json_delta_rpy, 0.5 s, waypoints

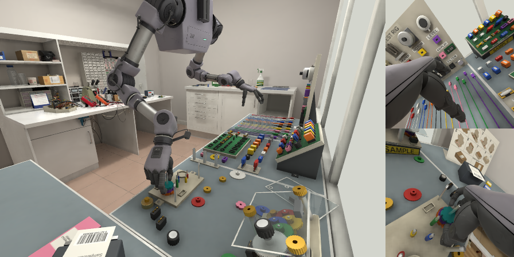R 236 -467 28, 9 3 -100, 34 -94 0, 29, tips 15 16 108, 24 77 110, 5 44 74, -11 40 65, -27 37 59. L 290 320 189, 24 0 -97, -97 0 -24, 96, tips 15 12 123, 26 -105 124, 5 -106 125, -16 -106 122, -40 -102 103. Base. Camera 576 -824 391, -52 80 -31, 84 54 -1

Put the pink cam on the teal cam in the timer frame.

{"right": {"position": {"x": 5.7, "y": 1.9, "z": 55.1}, "grip": 0.28, "thumb": {"thumb_x": 0.0, "thumb_y": 4.0, "thumb_z": 0.0}, "index": {"index_x": 0.0, "index_y": -2.0, "index_z": 0.0}, "middle": {"middle_x": 0.0, "middle_y": 0.2, "middle_z": 0.4}, "ring": {"ring_x": 0.0, "ring_y": 0.0, "ring_z": 1.0}, "little": {"little_x": -0.3, "little_y": -0.1, "little_z": 0.1}}, "base": {"forward": 0.1, "left": 0.0, "turn_left": 0.0}}
